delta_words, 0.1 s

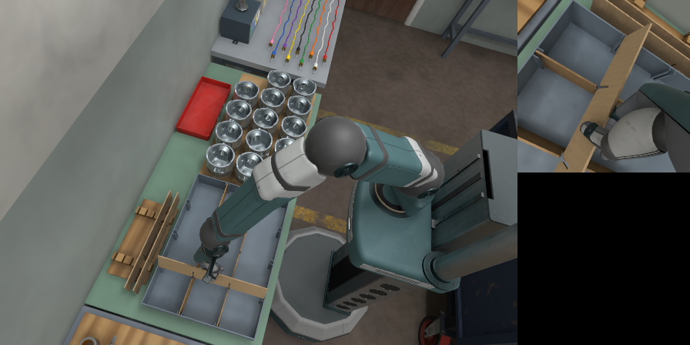R 5 961 221, 50 81 -30, -72 58 37, 0, tips 38 54 117, 21 44 118, 5 43 114. Base. Camera 1069, 11 86 50, 99 -12 0

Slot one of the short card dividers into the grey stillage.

R down 4 cw 1 tipleft 1t494505499i500497499m500500500 B500500500
